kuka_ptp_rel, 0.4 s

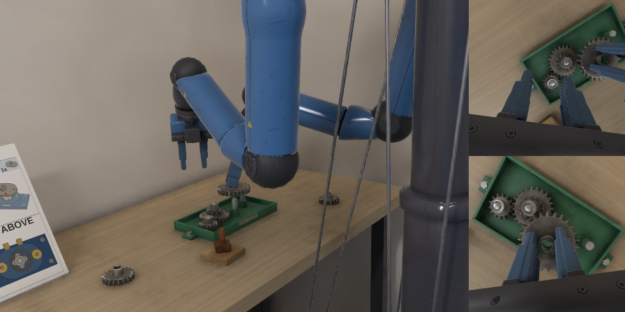R joints -35 7 100 7 -89 159, 444 72 985, 18 27 -95, 84 -54 0, 24. L joints -2 -3 125 7 -106 158, 444 178 1054, 27 -13 -95, -45 -89 0, 38. Torso joints 831. Base. Camera -616 767 1375, 81 -54 -25, -56 -82 -5

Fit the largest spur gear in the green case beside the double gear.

R: PTP_REL {A1 0.02, A2 -0.20, A3 -1.22, A4 0.02, A5 1.41, A6 -0.20}
R: GRIP(0.0)
